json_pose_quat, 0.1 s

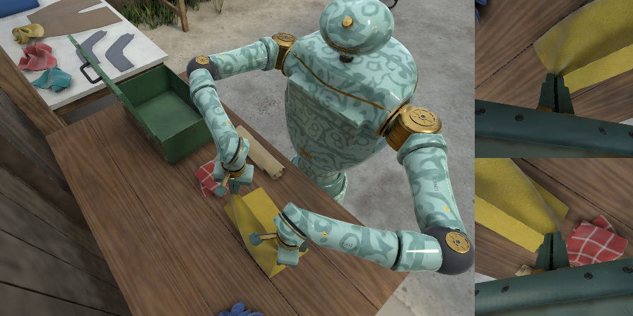R 495 -14 121, 1 0 -100, 67 -74 1, 2. L 508 226 107, 0 1 -100, -74 -67 -1, 3. Base. Camera 737 328 863, -36 -47 -81, -78 62 -2
{"right": {"position": [0.495, -0.014, 0.121], "rotation": [0.002, 0.933, 0.361, 0.004], "gripper": 0.002}, "left": {"position": [0.508, 0.226, 0.107], "rotation": [0.006, -0.914, 0.405, 0.003], "gripper": 0.003}, "base": [0.000, 0.000, 0.000]}

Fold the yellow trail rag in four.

{"right": {"position": [0.470, -0.013, 0.104], "rotation": [0.000, 0.937, 0.349, 0.000], "gripper": 0.000}, "left": {"position": [0.490, 0.226, 0.092], "rotation": [0.005, -0.911, 0.413, 0.004], "gripper": 0.004}}
